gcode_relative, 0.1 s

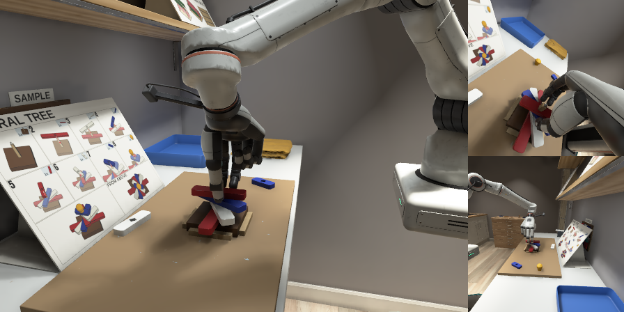R 557 323 106, 2 -1 -100, 10 -100 1, 45, tips 21 33 177, 34 99 178, 9 99 178, -14 57 90, -31 56 82. Base. Camera 310 901 354, 35 -90 -28, -93 -36 0

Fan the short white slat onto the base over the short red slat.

G91 G1 X4.4 Y1.5 Z8.9 A0.2 B0.4 C3.0 S44.0
M100 (ring) 0.5 -0.9 2.1
M100 (little) 0.6 0.2 1.3
